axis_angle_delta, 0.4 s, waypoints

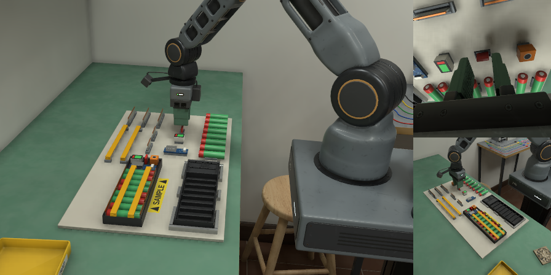R 463 -253 52, 0 0 -100, 4 -100 0, 29. Base. Camera 291 849 559, 8 -89 -45, -99 -11 5

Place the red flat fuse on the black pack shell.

position: -0.2 0.0 -2.3; rotation: -0.20 -0.97 -0.12 0.1
base: 0.0 0.0 0.0
